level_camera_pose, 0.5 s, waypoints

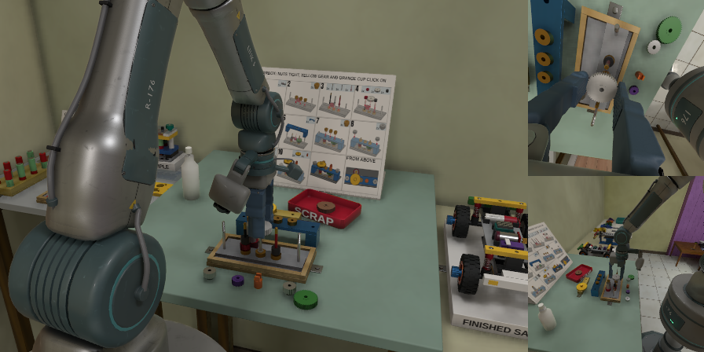R -13 486 826, 0 100 -2, -29 -2 -96, 44. Base. Camera 579, 0 40 91, 100 0 0
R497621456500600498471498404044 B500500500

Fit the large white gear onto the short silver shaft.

R497623457500600498471498404037
